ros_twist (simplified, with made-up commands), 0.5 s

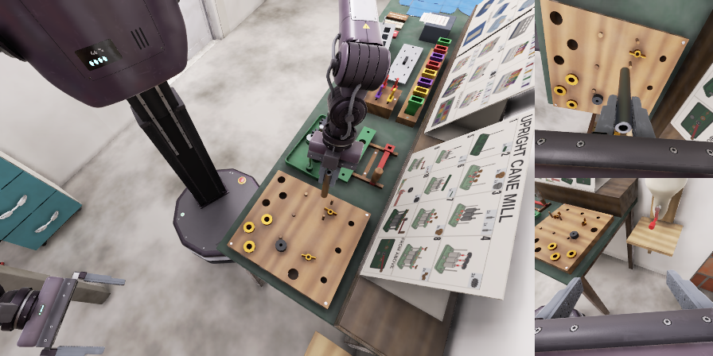R 463 -284 213, 47 67 -57, 82 -57 0, 110. L 459 275 198, 14 -19 -97, 82 57 0, 17. Base. Camera 680 18 766, -47 20 -86, 53 84 -9

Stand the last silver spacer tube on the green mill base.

right_twist: {linear: {x: -0.001, y: 0.000, z: 0.000}, angular: {x: 0.00, y: 0.00, z: 0.00}}
right_gripper: {position: 0.110}
left_twist: {linear: {x: -0.183, y: 0.084, z: 0.102}, angular: {x: 0.00, y: -0.01, z: -0.27}}
left_gripper: {position: 0.008}
cmd_vel: {linear: {x: 0.000, y: 0.000}, angular: {z: 0.000}}
